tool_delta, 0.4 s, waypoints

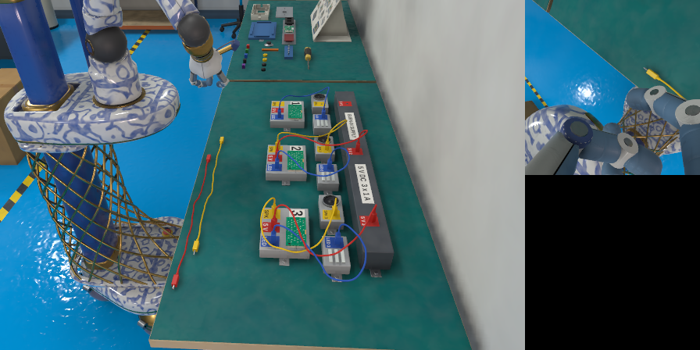R -154 528 1152, 4 78 63, -6 63 -77, 34, tips 0 28 103, 20 11 146, -20 11 146. Base. Camera 780, -1 61 80, 100 2 0

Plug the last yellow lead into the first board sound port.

R500596619500500500501t500500499i500500500m500500500
